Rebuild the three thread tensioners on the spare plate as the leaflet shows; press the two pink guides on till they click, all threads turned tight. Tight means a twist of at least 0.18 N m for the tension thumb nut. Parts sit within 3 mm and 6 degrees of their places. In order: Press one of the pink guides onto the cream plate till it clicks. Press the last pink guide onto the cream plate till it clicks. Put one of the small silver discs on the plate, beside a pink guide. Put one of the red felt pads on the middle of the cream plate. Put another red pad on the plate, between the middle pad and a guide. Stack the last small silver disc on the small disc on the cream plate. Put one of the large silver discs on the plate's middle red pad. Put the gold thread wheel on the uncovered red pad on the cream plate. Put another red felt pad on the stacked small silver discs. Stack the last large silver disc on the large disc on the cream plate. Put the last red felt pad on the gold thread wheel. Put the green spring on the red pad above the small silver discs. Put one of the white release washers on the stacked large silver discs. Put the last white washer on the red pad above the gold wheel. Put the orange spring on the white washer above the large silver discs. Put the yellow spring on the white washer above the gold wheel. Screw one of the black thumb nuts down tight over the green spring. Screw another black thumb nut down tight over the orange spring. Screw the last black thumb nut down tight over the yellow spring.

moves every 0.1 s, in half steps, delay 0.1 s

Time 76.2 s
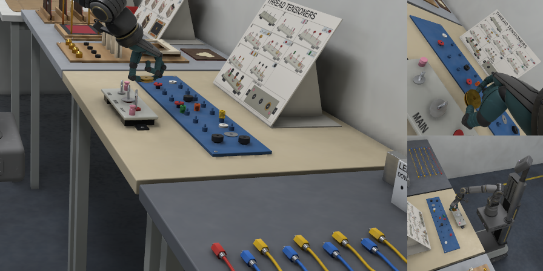C518 R474595644503600502586497551019t513517591i514559592m506538553e379528646

R486506453e502496490
R494508474e504496494
R497508490e503498496
Re502500499
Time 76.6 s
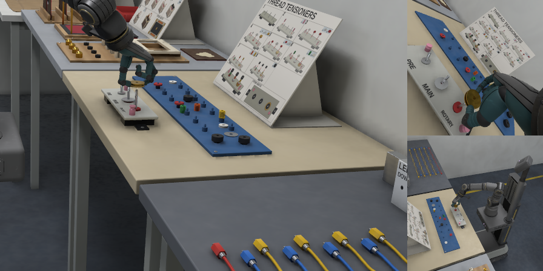C518 R471596634503600502586497551019t513517591i514559592m506538553e379527643

hold
hold
R502502499
R504506500
R504512500
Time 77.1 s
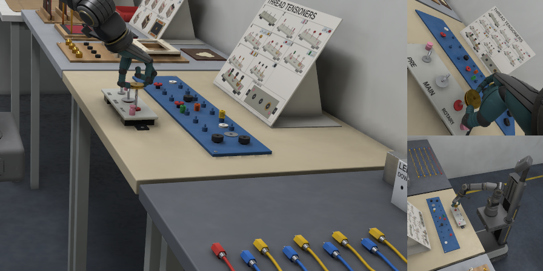C518 R471596633502600501586497551019t513517591i514559592m506538553e379527643

R502518499
R502524499
R500530500
R502532499
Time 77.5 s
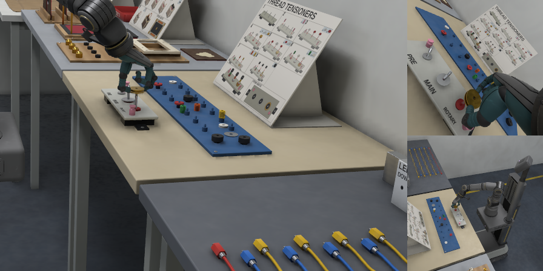C518 R471599633502600501586497551019t513517591i514559592m506538553e380526641

R502532499e511496481
R502532499e512496479
R500532500e511496477
R500524500e508494480
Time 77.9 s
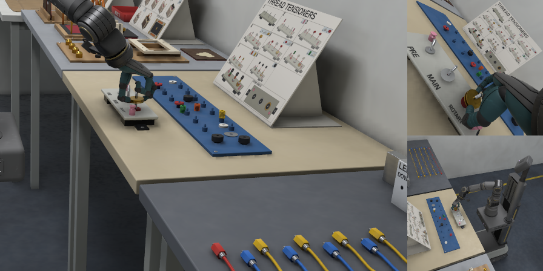C518 R471605633502600501586497551019t513517591i514559592m506538553e382525637

Re505496488
hold
hold
Rt500505498i501493497
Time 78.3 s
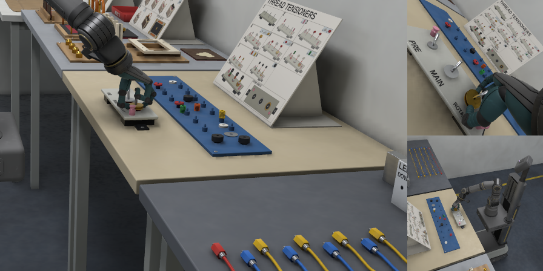C518 R471608634502600501586497551019t513517591i514559592m506538553e383524635

Rt500502499i500498499
Rt500499500i500501500
R502498499t500498500i500501500
R502492499t500497500i500501500
R502482499t500497500i500502500
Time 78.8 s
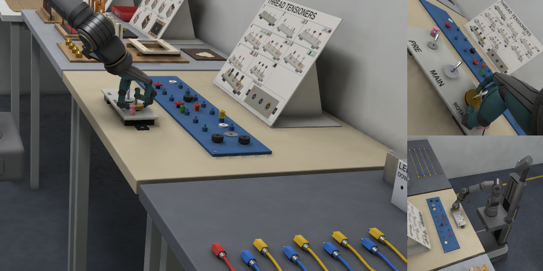C518 R471608634502600501586497551021t514516591i514561592m506538553e383524635

R500462500t499495500i499506500m500500501
R500444504t500501500i500501500m500499505e480514545
R503432530t500504499i500499499e476518554
R509436560500498500500m500500505e476520552
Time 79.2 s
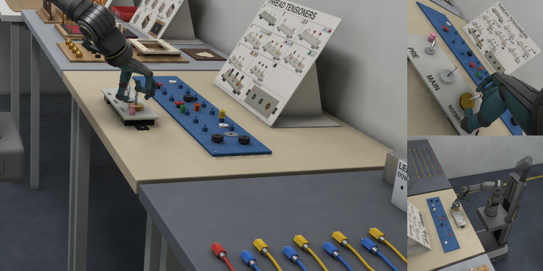C518 R471602634502600501586497551027t513512591i513565592m506538554e381525640

R513456594m500500505e480520545
R514480615502498499500i500499500e484520539
R515494626m500499503e492520538
R517500630e496520538
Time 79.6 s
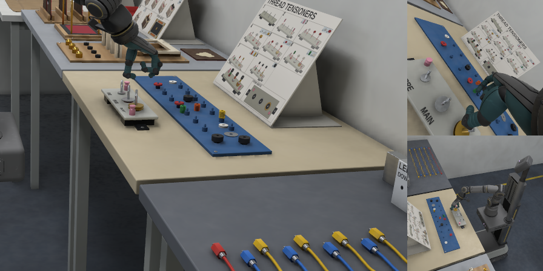C518 R473594648503600501585497552021t513517590i514563591m506537561e377529649

R517500630e502524541
R518500627502498499500e506528544
R516500628e510534547
R516500628e513538549
